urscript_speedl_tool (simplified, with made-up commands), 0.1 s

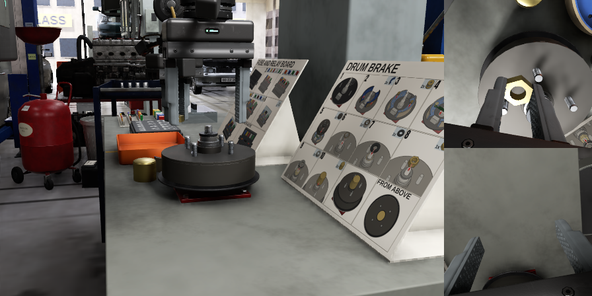R -19 77 575, 0 100 0, -96 0 -26, 80. L -92 117 875, 0 100 0, 72 0 69, 26. Camera 274, 0 21 98, 100 0 0

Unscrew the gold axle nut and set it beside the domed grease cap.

right: speedl(in_tool([0.000, 0.000, 0.000, 0.00, 0.00, 0.00]), a=5)
right: rq_move(70)
left: speedl(in_tool([0.085, -0.095, 0.068, -0.05, -0.04, 0.73]), a=5)
left: rq_move(255)
